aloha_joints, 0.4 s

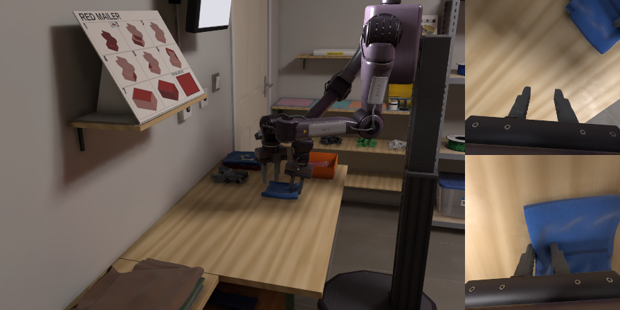R joints 32 -1 -80 54 -42 -52 24, 367 74 795, 12 0 -99, 99 1 12, 25. L joints 2 -4 25 93 -58 -94 -17, 422 294 927, 0 0 -100, -76 -65 0, 38. Torso joints 936. Base. Camera 79 1729 1512, 31 -90 -32, -95 -32 -2
[0.029, -0.062, 0.433, 1.617, -1.004, -1.647, -0.292, 0.35, 0.559, -0.022, -1.404, 0.939, -0.728, -0.903, 0.412, 0.23, 0.936, 0.000, 0.000, 0.000]

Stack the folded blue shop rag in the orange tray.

[0.030, -0.062, 0.434, 1.616, -1.004, -1.648, -0.293, 0.35, 0.570, -0.004, -1.468, 0.970, -0.639, -0.910, 0.407, 0.11, 0.936, 0.000, 0.000, 0.000]
